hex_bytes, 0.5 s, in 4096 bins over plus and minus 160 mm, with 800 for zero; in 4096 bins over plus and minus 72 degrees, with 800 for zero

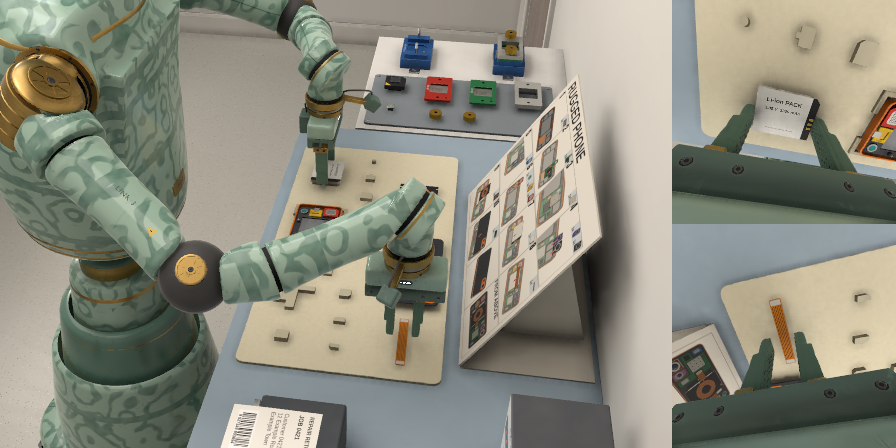R 97 882 877, 0 100 1, -99 0 14, 26. L -20 896 1308, 0 100 0, -16 0 -99, 67. Base. Camera 924, 0 62 78, 100 0 0

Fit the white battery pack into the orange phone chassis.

800800800800800800C3780B84274D8008008006CB800800800
